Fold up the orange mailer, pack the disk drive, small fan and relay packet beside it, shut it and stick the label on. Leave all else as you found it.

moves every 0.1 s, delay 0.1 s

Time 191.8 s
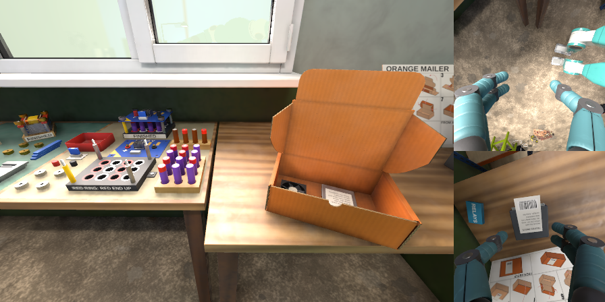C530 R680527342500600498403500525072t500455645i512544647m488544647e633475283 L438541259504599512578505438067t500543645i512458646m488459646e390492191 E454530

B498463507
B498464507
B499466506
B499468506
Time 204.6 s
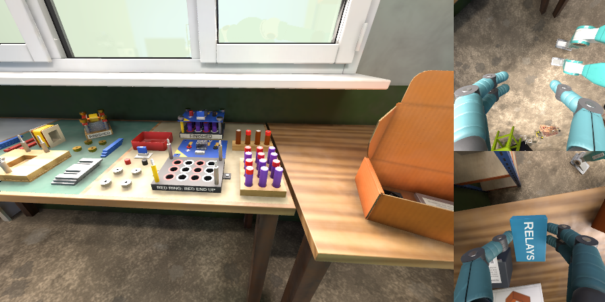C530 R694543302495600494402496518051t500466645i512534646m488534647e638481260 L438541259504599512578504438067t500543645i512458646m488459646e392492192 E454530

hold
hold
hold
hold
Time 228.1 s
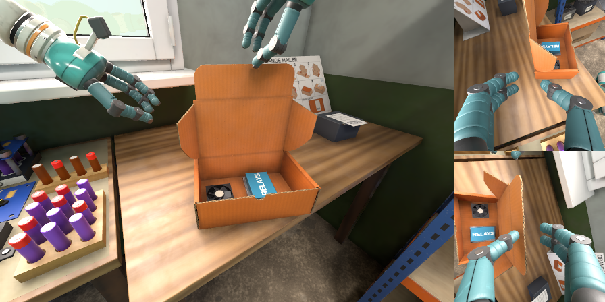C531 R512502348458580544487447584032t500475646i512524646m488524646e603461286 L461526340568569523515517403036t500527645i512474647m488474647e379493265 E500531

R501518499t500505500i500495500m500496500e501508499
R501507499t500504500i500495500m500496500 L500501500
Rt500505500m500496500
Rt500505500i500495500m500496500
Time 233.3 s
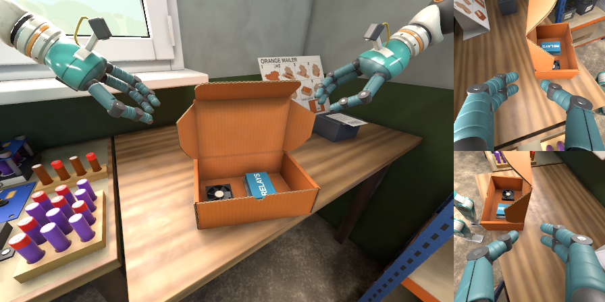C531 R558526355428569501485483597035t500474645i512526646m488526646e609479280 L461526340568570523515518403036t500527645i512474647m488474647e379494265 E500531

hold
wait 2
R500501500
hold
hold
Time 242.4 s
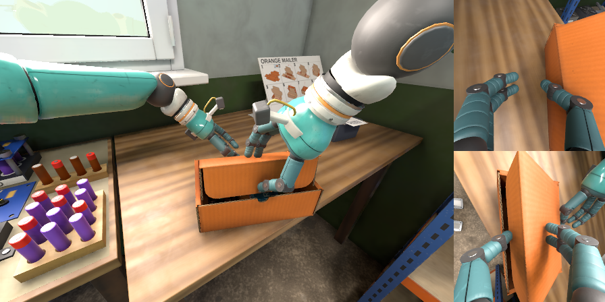C531 R514548320460585534486457589054t500463646i512534646m488535646e609482280 L506561358571570506516492402035t500527645i512474646m488475646e430504290 E500531

R502512495496500499500i500498500
R502504494487500498500t500507499i500496500m500493500
R502501496483501497500
R501500496482501497500e490485511
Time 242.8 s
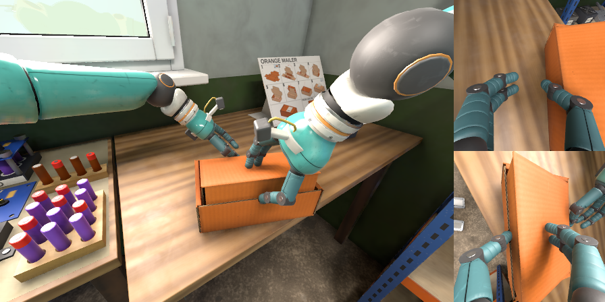C531 R514552318460587530485461591055t500464645i512532646m488540646e608483280 L506561358571570506516492402036t500528646i512474646m488475646e430504290 E500531

R501501496481500497500 Lt500502500
R501503497481500497500t500505499i500498499
R500507498480500497500t500505499i500497499m500489499 Lt500500501
R500509498481500498500t500502500i500499500m500490500 Lt500499500
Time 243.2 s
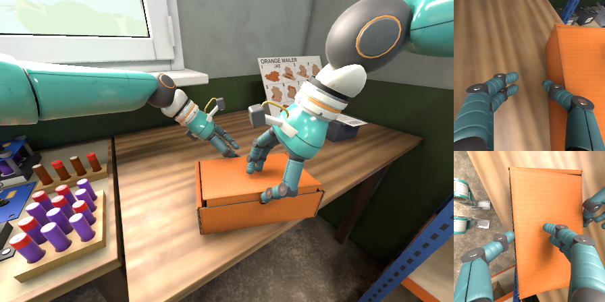C531 R515552316465593508484486598050t500468645i512530646m488540647e604479284 L506561358571570506516492402038t500530646i512474646m488475646e430504290 E500531

R499506499488500499500t500495501i500505501m500497500
Ri500506501 Lt500499499
R500506496t500495501m500499502 Lt500499500
Rm500498502 Lt500499500
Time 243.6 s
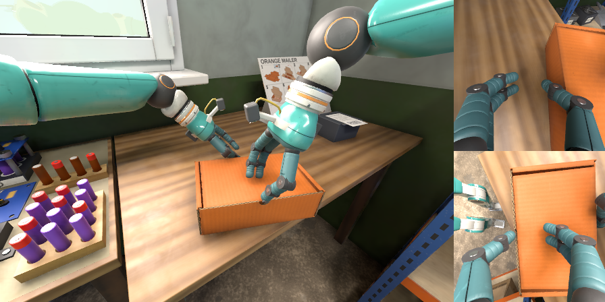C531 R515553317466594493484502599049t500467645i512532647m488535645e599480286 L506561357571570506516492402037t500528646i512474646m488475646e430504290 E500531

hold
hold
R501492497 L495489504
R504478496m500497502 L491477507501499501500t500499500e487486505
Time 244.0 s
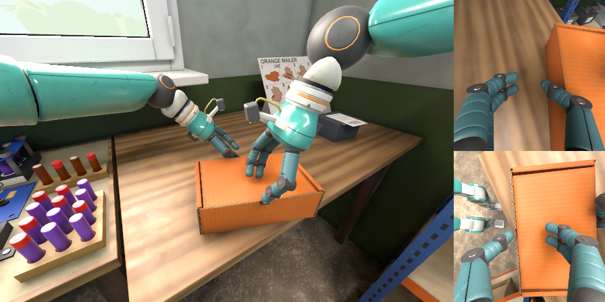C531 R515552316467594493484502599052t500465646i512534647m488535646e600480286 L506561357571571506516492402035t500527646i512474646m488475646e430504290 E500531

R513468498500500499500m500498501 L491474504499495503500
R525470498502500496500t500501500m500499500 L494482496496491505500
R536476502504501495500m500501499 L495490491494488507500t500496499i500502500m500503500
R542481510506503494500i500499500m500499499e524476484 L495490490494487508500t500498500m500502500
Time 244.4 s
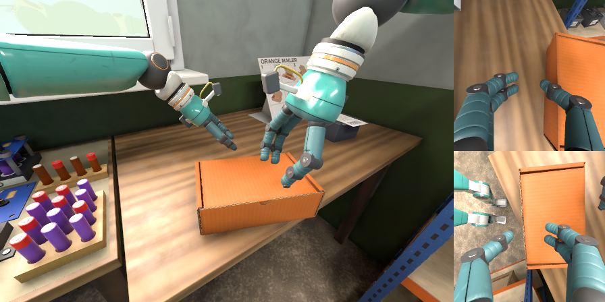C531 R523541315470595495484501599051t500465646i512534647m488532647e605473284 L503552358566575510525490404034t500526646i512474646m488475646e423499291 E500531

R544490519508506494500t500501500i500498500 L495492488494486509500t500496499
R542497526510509494500t500503500i500497500m500498500 L495493488494485509500t500499500i500502500m500501500
R542501529510510494500t500504499m500497499 L495493489494486509500t500497500m500502500
R541501530510510494500t500503500i500497500m500497500 L495493489493486509500t500500501i500502500
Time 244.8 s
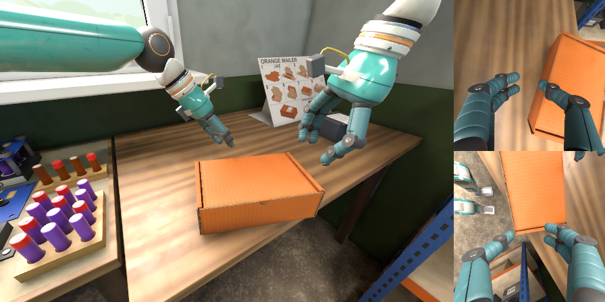C531 R542537324479597510494489599048t500467646i512532647m488531647e614465277 L500549353552584516547488412029t500523645i512477646m488477646e416493292 E500531

R541501531510510494500t500504499i500496499m500496499 L495492489493486509500t500497500m500502500
R541501531511510494500t500502500i500497500m500498500 L495492489493486509500t500499500i500499500m500499500
R541502530511509494500t500504500i500497500m500497500 L495493489493486509500t500501500i500501500m500501500e503484506
R541502530511509494500t500502501e506497493 L495493489494486509500t500501500i500502500
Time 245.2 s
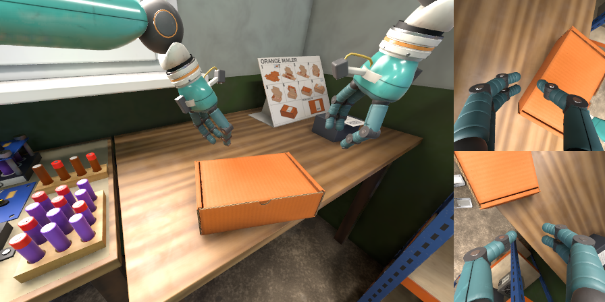C531 R560537338490596527507473596040t500471645i512528646m488528646e619464272 L497545348537592517565487425026t500521645i512478646m488478646e416486293 E500531

R541501530510510494500t500504500i500497500m500497500e504497495 L495493489494486509500t500497499i500502500m500502500
R541500531511510494500t500502500 L495492489493486509500t500499500i500502500m500502500
R540502530511510494500t500504499i500497500m500498500 L495494489493486509500t500497499i500501500
R541501530511510495500t500501500m500498500 L496493489494486509500t500495498i500504499m500504499
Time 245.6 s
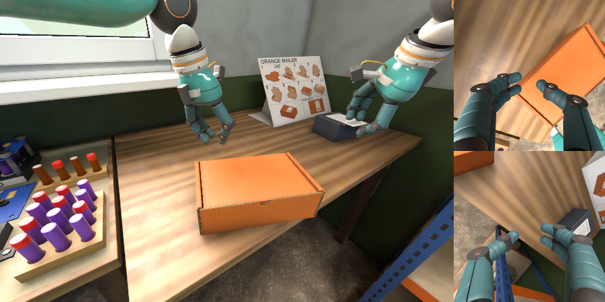C531 R578537352503591542518458589034t500474645i512526646m488525646e621463270 L494542343520597514581491442023t500520645i512480646m488480646e418480296 E500531

R540501530511510495500t500503500i500498500m500498500 L496493489494486509500t500499500i500500501m500501500
R540502530510510494500t500501500i500497500m500498500 L495493489493486509500t500497499i500502499m500503499
R538504531510510494500t500503500 L494493490493486509500t500502501i500499500m500500501
R536507531511509494500t500507498i500494499m500495499e492511509 L496493491494487509500t500497499i500504499m500503499
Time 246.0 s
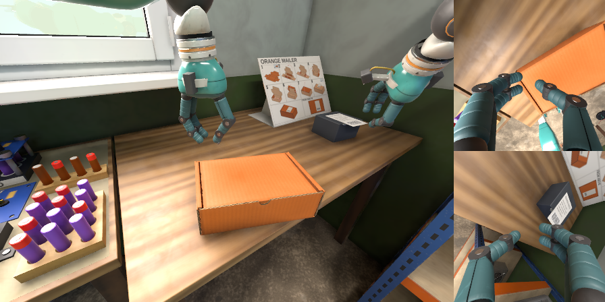C531 R596538366517582554527443578029t500477645i512523646m488523646e621467270 L492539339505600508592499461018t500517644i512481646m488482646e423477297 E500531

R527513528511505495500t500501500i500499500m500499500 L498496494496492506500t500501501i500500501m500500501
R519519525511502495500t500498501 L499499498499497502500t500496499i500503499m500503499
R513523523510501495500i500502501m500501501 Lt500503501i500498501m500499501
R509523520509500496500 Lt500502501i500500501
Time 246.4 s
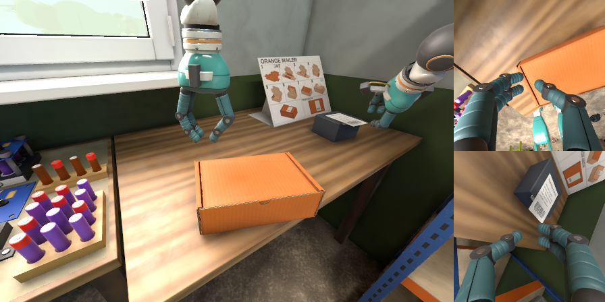C531 R608544378527571565527430566026t500478645i512521646m488521646e617473274 L491538336497600504596504471016t500516644i512483646m488484646e426475299 E500531

R504515512506500498500t500499500 Li500499501
hold
hold
hold
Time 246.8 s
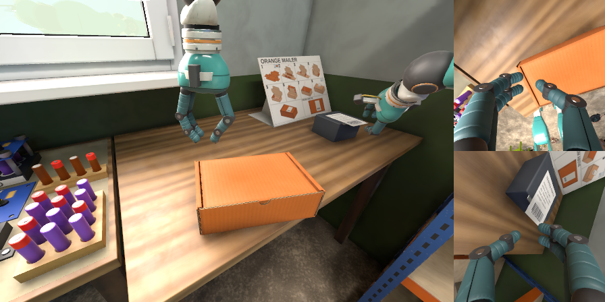C531 R609548383529566569526425561028t500477646i512522647m488522647e613480276 L491538336497600504595504471019t500519645i512482647m488483647e426475298 E500531

R498509509503500498500
R497516517506501497500
R498518518505501498500
R503512516
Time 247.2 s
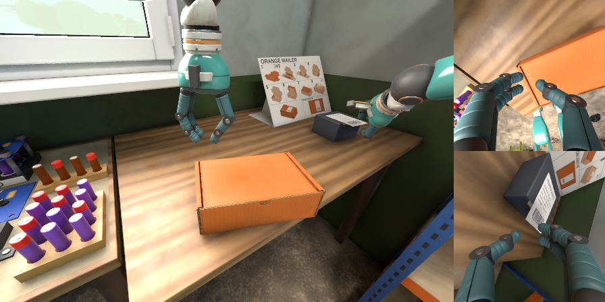C531 R609553387531562572524421557028t500477645i512522647m488522647e610484278 L491538336497600503595503471019t500519645i512482647m488483647e426475298 E500531

R505507515
R506504514
R506502513
R505501512
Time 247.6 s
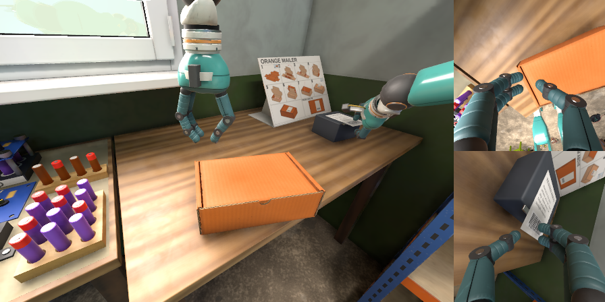C531 R611556394532561573524420556028t500477645i512522647m488522647e602489282 L491538336497600504595504470019t500519645i512482647m488483647e426475298 E500531

R503500507
hold
hold
R500500500t500504500i500495500m500496500
Rt500505500i500494500m500495500
